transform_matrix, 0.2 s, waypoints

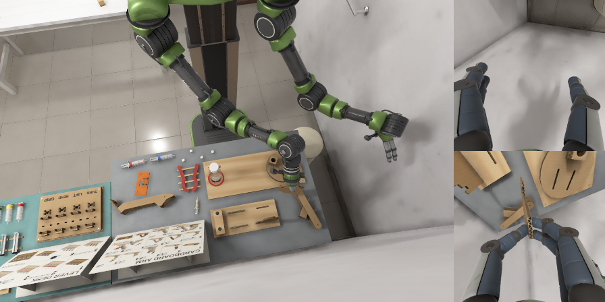R 630 226 1036, 5 29 -96, -94 35 5, 0, tips 0 -8 144, 12 9 146, -12 9 146. L 532 686 992, 33 34 -88, -94 6 -33, 126, tips 0 75 145, 12 -74 147, -12 -74 147. Base. Camera 855 -88 2096, -36 5 -93, 18 98 -1
right matrix: -0.346 -0.937 0.055 0.630 -0.893 0.347 0.287 0.226 -0.288 0.050 -0.956 1.036; gripper: 0.000; thumb: 0.000 -0.008 0.144; index: 0.012 0.009 0.146; middle: -0.012 0.009 0.146
left matrix: 0.059 -0.941 0.334 0.532 -0.937 0.063 0.343 0.686 -0.344 -0.333 -0.878 0.992; gripper: 0.126; thumb: 0.000 0.075 0.145; index: 0.012 -0.074 0.147; middle: -0.012 -0.074 0.147
base: 0.000 0.000 0.000

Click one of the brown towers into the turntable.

right matrix: -0.372 -0.927 0.054 0.612 -0.885 0.372 0.280 0.230 -0.280 0.056 -0.958 1.031; thumb: 0.000 0.018 0.130; index: 0.012 -0.015 0.133; middle: -0.012 -0.014 0.133
left matrix: 0.060 -0.941 0.334 0.532 -0.937 0.063 0.344 0.687 -0.345 -0.334 -0.877 0.992
